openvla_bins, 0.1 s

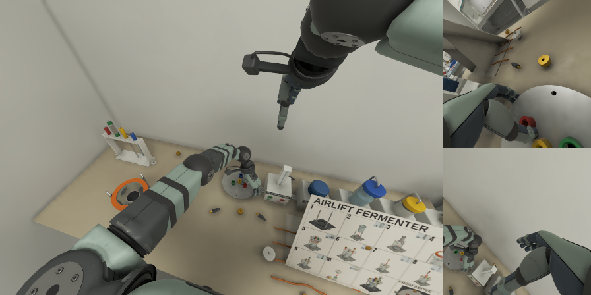R 134 -81 354, 0 68 73, 27 -70 66, 81, tips 13 -10 103, 18 89 104, 3 90 105, -11 90 102. L 130 200 766, -10 60 79, -69 -62 38, 57, tips 13 -4 105, 20 -74 106, 5 -74 105, -8 -34 54. Base. Camera 717, 0 -68 -73

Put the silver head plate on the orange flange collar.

128 128 128 128 128 128 255 128 128 128 128 128 128 128 128 128 128 128 128 127 128 127 128 128 128 131 128 128 128 128 128 128 128 128 128 128 128 128 128 128 128
